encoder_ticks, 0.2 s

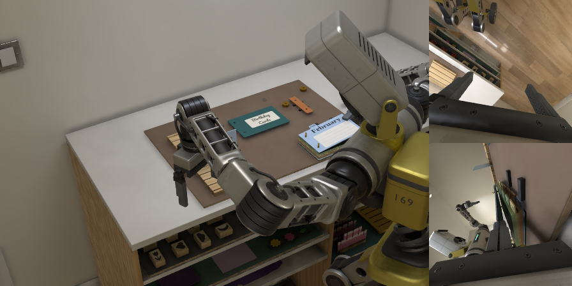R joints 94 97 -127 95 -7 83 -30, 287 -335 54, 8 99 -11, -5 -11 -99, 1. L joints 2 119 21 110 126 -98 28, 323 360 245, 0 0 -100, 0 100 0, 110. Torso joints 314. Base. Camera -407 1191 1172, 51 -63 -59, -80 -60 -5
3117,3154,606,3133,1965,2996,1710,1,2065,3406,2285,3301,3477,929,2366,110,314,0,0,2048

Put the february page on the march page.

3117,3154,606,3133,1965,2996,1710,21,2065,3406,2285,3301,3477,929,2366,110,314,0,0,2048
